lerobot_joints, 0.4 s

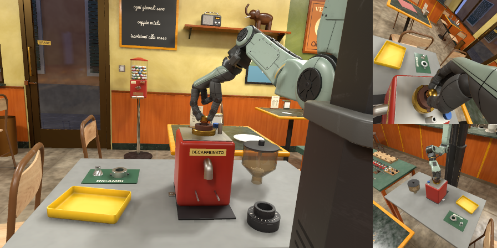R joints -19 2 112 26 -87 -42, 470 247 280, 0 0 -100, 39 92 0, 15, tips 19 38 149, 31 72 150, 8 72 150, -14 51 68. Torso joints 835. Camera -325 216 418, 97 11 -21, 12 -99 5
{"j1.pos": -19.4, "j2.pos": 2.3, "j3.pos": 111.9, "j4.pos": 26.1, "j5.pos": -87.4, "j6.pos": -42.2, "grip.pos": 13, "thumb_x.pos": 19.2, "thumb_y.pos": 38.2, "thumb_z.pos": 148.7, "index_x.pos": 31.3, "index_y.pos": 72.4, "index_z.pos": 150.0, "middle_x.pos": 8.3, "middle_y.pos": 72.4, "middle_z.pos": 149.7, "ring_x.pos": -13.5, "ring_y.pos": 51.5, "ring_z.pos": 67.8, "t1.pos": 834.8}

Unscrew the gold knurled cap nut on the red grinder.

{"j1.pos": -16.9, "j2.pos": 13.2, "j3.pos": 98.0, "j4.pos": 38.6, "j5.pos": -105.8, "j6.pos": -75.5, "grip.pos": 0, "thumb_x.pos": 21.2, "thumb_y.pos": 57.5, "thumb_z.pos": 142.8, "index_x.pos": 29.2, "index_y.pos": 62.9, "index_z.pos": 146.7, "middle_x.pos": 7.9, "middle_y.pos": 64.8, "middle_z.pos": 146.7, "ring_x.pos": -13.5, "ring_y.pos": 50.7, "ring_z.pos": 68.3, "t1.pos": 834.7}
